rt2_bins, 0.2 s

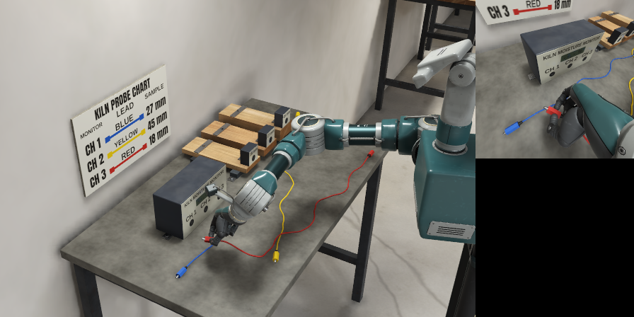R 632 84 894, 37 35 -86, 31 -92 -24, 2, tips 18 36 106, 18 60 108, 6 45 62, -10 43 55, -22 42 51. Base. Camera 323 1282 1957, 16 -83 -54, -98 -19 -1

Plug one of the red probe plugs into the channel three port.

0 115 93 125 136 136 101 255 128 130 127 128 126 127 128 128 128 128 128 128 128 128 128 128 128 128
